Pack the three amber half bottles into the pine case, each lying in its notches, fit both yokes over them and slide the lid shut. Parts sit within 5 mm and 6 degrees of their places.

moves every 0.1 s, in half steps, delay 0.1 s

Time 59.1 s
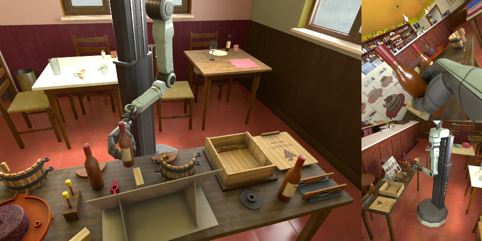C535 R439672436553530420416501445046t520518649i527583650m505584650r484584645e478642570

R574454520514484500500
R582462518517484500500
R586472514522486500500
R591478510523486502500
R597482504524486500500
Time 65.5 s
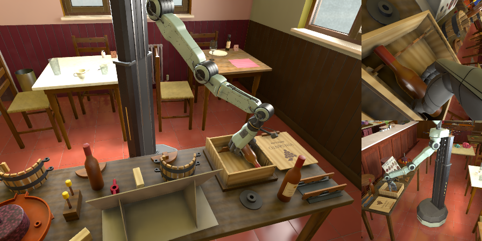C535 R587693464531588536412541475059t521515649i527593650m505593650r484593645e531607510

R486462500486500495500t500503500
R486462500485500497500t500505500
R481456489481496499500
R470452474482490502500t500499500i500503500m500503500r500503500
R451456451488482511500t500494500i500507500m500506500r500507500
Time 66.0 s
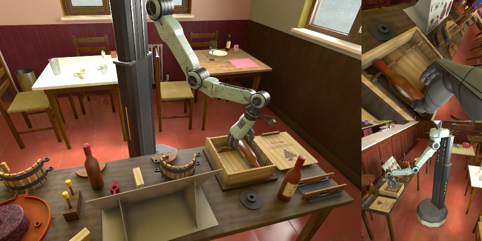C535 R582681462533591524414539468057t519518649i527593650m505594650r484594645e523618518

R436464431493476517500t500491500i500510500m500509500r500510500
R425472418498470523500t500492500i500508500m500508500r500508500
R415476416502468528500i500505500
R410478420502468528500
R403482425498466528500
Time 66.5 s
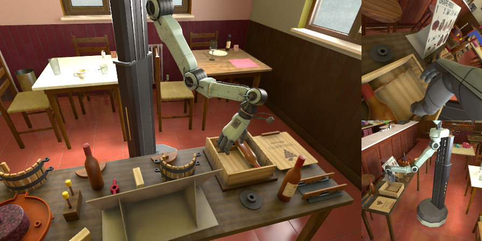C535 R563671443511596524419523446076t519508649i527604650m505604650r483605645e520616511

R396484432495464528500
R393490440494464530500
R391492446491464533500
R390494452491462533500
R386496457493462534500
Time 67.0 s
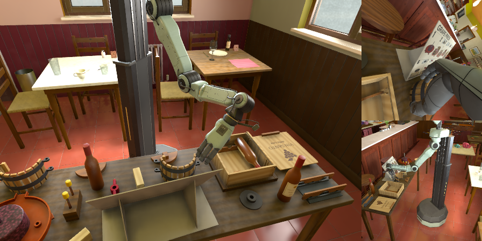C535 R533667425477595519439501421078t519508649i527605650m505604650r483605645e511620509

R383496462495462535500
R382498466498462535500
R381502468500466534500
R379508471503470534500
R378512476506470533500
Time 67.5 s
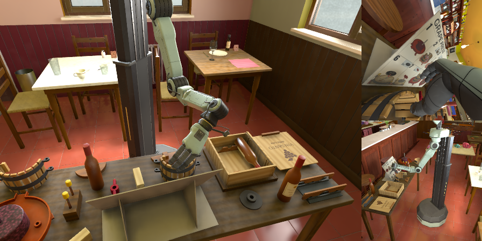C535 R500665413444583503473485405078t519508649i527605650m505604650r483605645e496630517

R377516480508472535500
R377518484509476533500
R376524492508476530500
R375526501507476532500
R375524515506476533500
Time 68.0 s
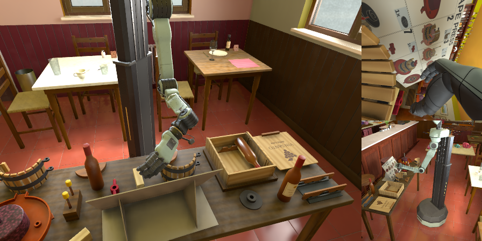C535 R464669407422562492501489401078t519508649i527605650m505604650r483605645e482636525

R380522526504474532500
R395520534503476531500
R413516537502480528500
R441512529502484521500
R466508518501490513500
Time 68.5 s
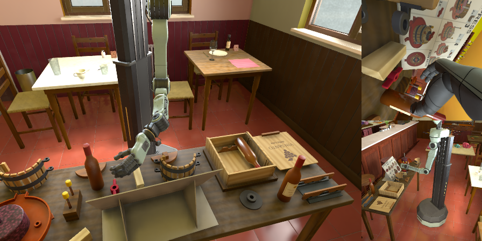C535 R433673413411538476525498403078t519508649i527605650m505604650r483605645e472641541

R484504509
hold
hold
hold
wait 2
R503500500
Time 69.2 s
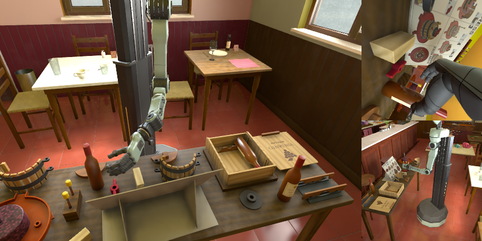C535 R429674415410533472529500404078t519508649i527605650m505604650r483605645e472642545

hold
hold
Rr500499500
R493504500t500501500i500499500r500498500
R484508499t501507500i500496500m500498500
R473516496t500501500i500499500
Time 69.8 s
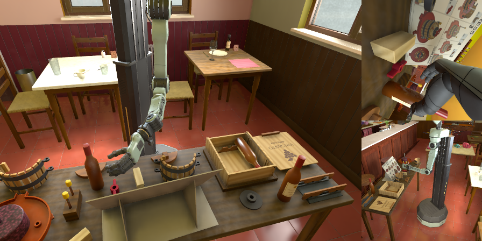C535 R428674415410533472529500404077t519508649i527604650m505604650r484604645e471642545

R462522495t500503500i500498500
R454524492t500498500i501500500
R455524491502498501500t500499500i500499500
R461520490
R465516490500500500500t500501500i500498500m500498500r500498500
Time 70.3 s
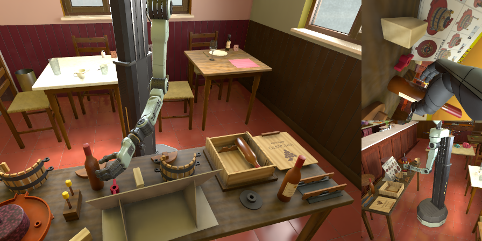C535 R417680413410532472530501405073t519510649i527602650m505603650r484603645e470641542

R471512492m500499500r500497500
R480510493t501511500i500494500m500497500r500497500
R486506495t500502500i500499500
Rt500505500i500496500m500497500
R497500500t500497500i500502500m500499500
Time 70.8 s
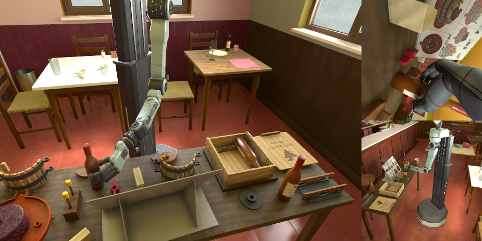C535 R411683411410532472530500404064t520516649i527598650m505600650r484600645e468640538

Ri500501500
Rt500501500i500497500m500497500r500496500
Rt500504500i500495500m500495500r500495500
Ri500495500m500495500r500495500
Rt500504500i500495500m500495500r500495500
Rt500504500i500495500m500495500r500495500
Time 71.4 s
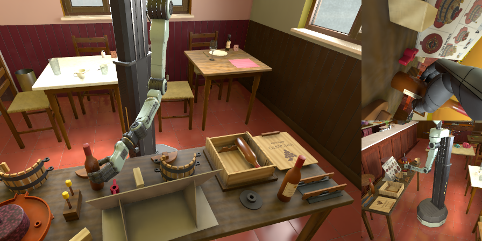C535 R410683411410533472530500404057t520518649i527593650m505594650r484595645e467640538

Rt500504500i500495500m500494500r500495500
Rt500504500i500501500m500499500r500495500
Rt500507499i500496499m500498499r500495500
Rt501522496i500488498m500494498r500497500
Rt503535490i499479496m500489497r501495499
Rt503538489i499478495m500488497r501494499
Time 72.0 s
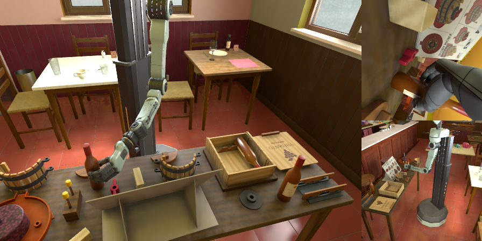C535 R411683411410532472530500404050t520522649i528590650m505591650r483589646e467640538

Rt503539488i499476494m500486496
hold
hold
Rr500494499
R500496500
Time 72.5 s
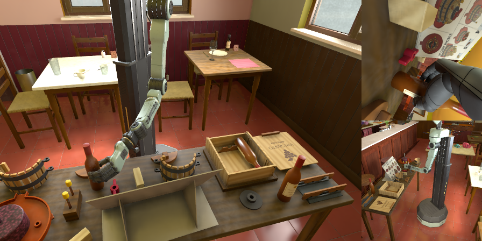C535 R411683411410533472530501404047t520523649i527590650m504590650r484589646e467640538

R500488500
R500474500
R501456498
R513446495503500500500t498539488i500475494m501488497r500495499
R534444487507498497500
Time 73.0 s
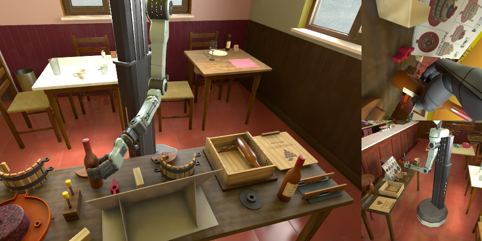C535 R411677411410533473529501404047t524523649i527590650m505589650r484586645e468641539

R559450475513494495500
R583462468522492493500t497539488
R603468465526488491500
R612464466527486490500
R612454473530484489500t496539487r501495499
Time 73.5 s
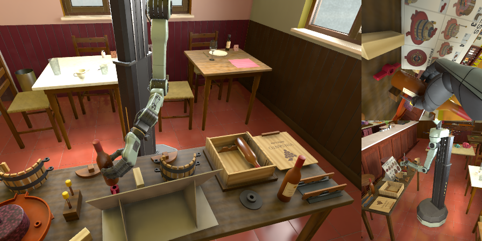C535 R432668403414544473537516409047t524523649i527590650m505589650r483586645e470639533

R609448481530484489500
R609446491527484490500
R611448502525484488500
R613454513525484488500t496539488
R610460524524486487500
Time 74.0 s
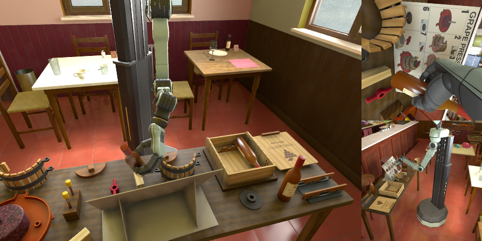C535 R463656401424559473554535423047t522523649i527590650m505589650r484587645e477634519

R611470534524486487500
R609478542524486487500
R609488550522486489500
R606494555522486489500
R602502559524486490500
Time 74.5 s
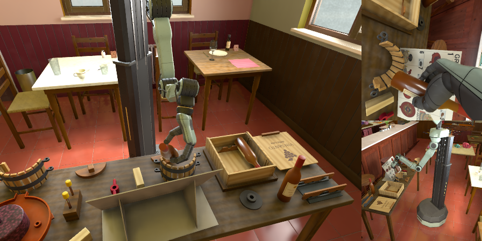C535 R495651412435573477569543442047t521523649i527590650m505589650r484588646e486630513

R602506564523484492500
R601510566523484492500
R598512569525484493500
R596516569525482493500
R596520569525480493500
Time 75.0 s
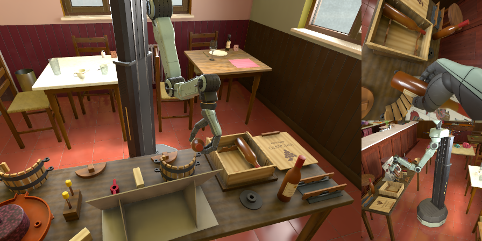C535 R523655430444581484580548465047t520523649i527590650m505589650r484588646e494629514

R594522568525478493500
R595524567525476493500
R592524560525476493500
R584522551522476493500
R564518538517480493500
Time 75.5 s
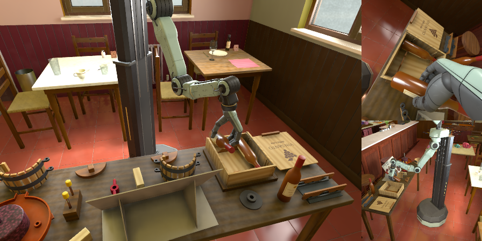C535 R550662448452587491588548497047t520523649i527590650m505590650r484589646e503627515

R542510524512488494500
R521502512505494496500
R507498505
hold
hold
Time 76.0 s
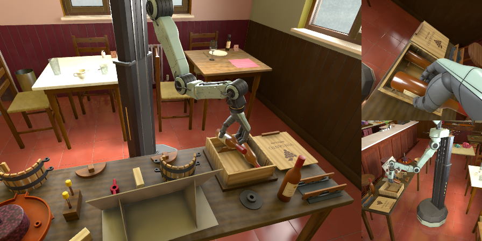C535 R558665453456589493589545509048t519523649i527590650m505590650r484589646e507625514

hold
hold
R499496502
hold
R499494502
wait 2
R500500503503500500500
R500508503506500502500
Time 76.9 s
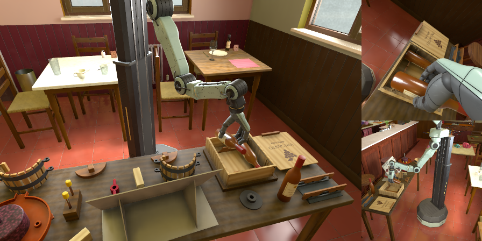C535 R558665453456589493589545508048t519523649i527589650m505590650r484589646e507625514

R499520504509500504500
R501532506513500502500
R501540508516500501500
R500544507517500504500
R498544506517500504500
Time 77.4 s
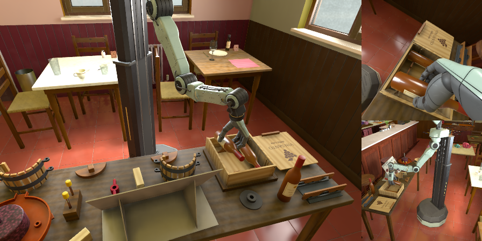C535 R558673454454588503588546513048t519523649i527589650m505590650r484589646e508623512

R499542504517502504500
R498538503515502503500t501539488i500477495m501487496
R498534499513500502500
R496530499512500501500
R496526499509500501500
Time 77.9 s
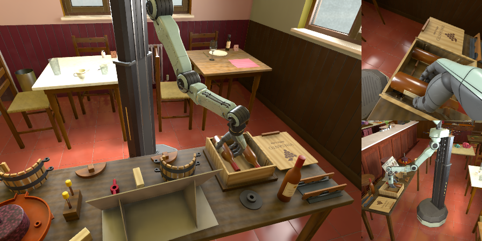C535 R557686456449584518586547520048t519523649i528589650m505590650r484589646e511617505

R497520500504500501500
R498514499503500500500
R498510499
R498506499
R500504500
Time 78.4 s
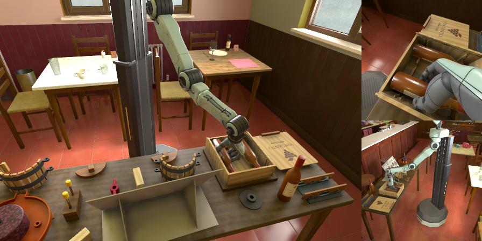C535 R556692456449583523585547523048t519523649i528589650m505590650r484589646e513613500

R500500500
Rt502539488
hold
hold
R500498500t501520496i499488498m500493498r500496499
Rt499500500i500499500m500499500r500499500
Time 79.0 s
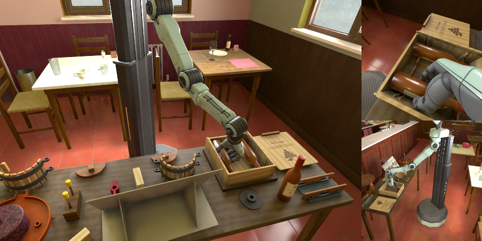C535 R556694456449583522586546523048t519523649i528589650m505590650r484589646e513613500

Rt500499500i500501500m500501500r500501500
hold
Rt500499500i501500500m500500499r500501500
Ri500500499m500500499r500501500
Rt500495500i500504500m500504500r500504500
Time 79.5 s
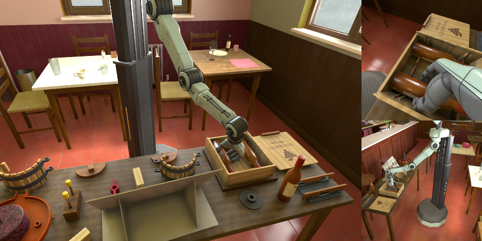C535 R556694456449583522586546523052t519521649i528592650m505593651r484592646e513612500

Ri499505500m500504500r500505499
Rt501497500m500504500
Ri499500500m500500499r500501500
Ri500497500m500498500r500499500
Rm500497500
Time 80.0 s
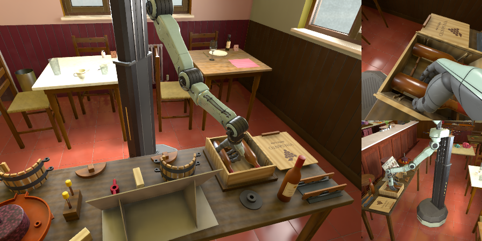C535 R556693456449583522586546523058t519520649i527597650m505597650r484596645e513612500

hold
Rr500499500
R502496501
R503492502t501497500
R508484503t500498500
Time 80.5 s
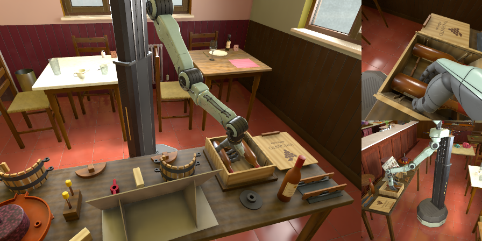C535 R556693456449583522585547523056t519519649i527594650m505594650r484594645e513612500

R512474504498500499500t500501500
R517460504496500499500
R517448507491500499500
R511440505486504495500
R496440502487512491500
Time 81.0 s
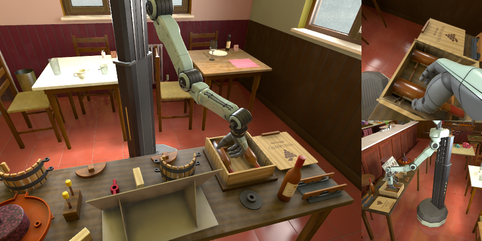C535 R560684457450584519586546521057t520518649i527594650m505594650r484594645e512616504

R476448493494522488500t500497500i500503500m500503500r500504500
R458460483501532484500t500493500i500507500m500507500r500507500
R447468478507540480500t500490500i500510500m500510500r500510500
R439472479509544477500
R436474480510546475500t500495500
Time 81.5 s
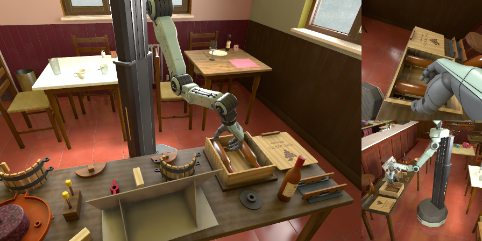C535 R553671454467591525594535497069t520512649i527600650m505600650r484601645e501625510

R433474480512546476500
R433474480512546476500
R435474481510546475500
R438476484509544477500
R443478487509538480500
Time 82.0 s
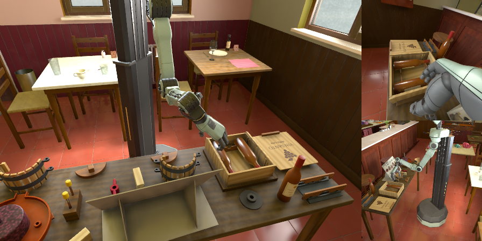C535 R537664450504592539590514458077t520508649i527604650m505604650r484605645e484632516

R455484491508530486500
R470490494504520491500
R485494497503510495500
hold
hold
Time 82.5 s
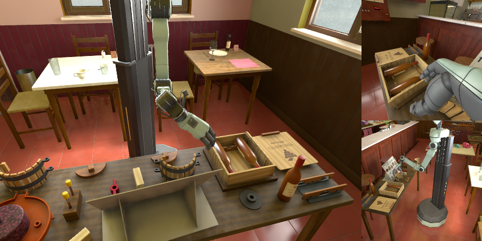C535 R527659448526588541578506438077t520508649i527604650m505604650r484605645e476635521

R500500500500500500500
hold
B503500502
B510500506
B520500514
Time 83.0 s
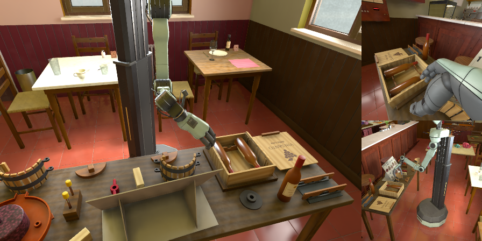C535 R527659447526588541578506437077t520508649i527604650m505604650r484605645e477635521

B530501526
R508504498 B539502537
B546503541
B551503542
B555504543
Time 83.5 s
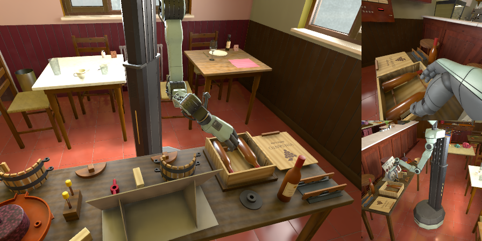C535 R556659445523587543582506444078t520508649i527604650m505604650r484605645e496635515

B557504544
B558505541
B556504538
B552504533
B547504529
